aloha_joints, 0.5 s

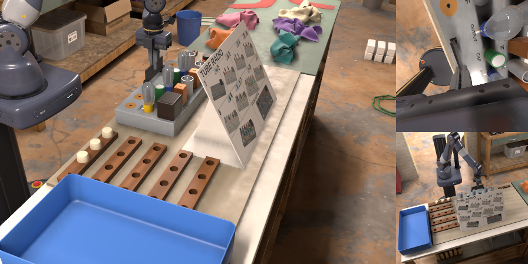R joints -47 36 94 0 50 -50, 354 315 118, 0 0 -100, 99 12 0, 3. Torso joints 513. Base. Camera 1073 -789 750, -36 74 -57, 89 46 4
[-0.819, 0.630, 1.633, -0.003, 0.877, -0.867, 0.03, 0.513, 0.000, 0.000, 0.000]

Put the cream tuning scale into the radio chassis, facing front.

[-0.819, 0.655, 1.641, -0.003, 0.845, -0.868, 0.17, 0.513, 0.000, 0.000, 0.000]
